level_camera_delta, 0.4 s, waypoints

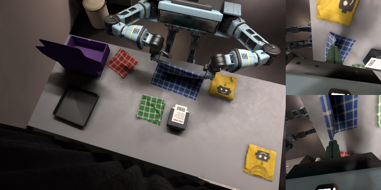R 46 1183 620, 5 100 4, -35 6 -93, 1. L 353 1181 499, -3 100 7, -33 6 -94, 1. Base. Camera 2142, -4 95 30, 100 4 0

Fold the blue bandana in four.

R488526463513503491499 L487526459515500501499 B500500500
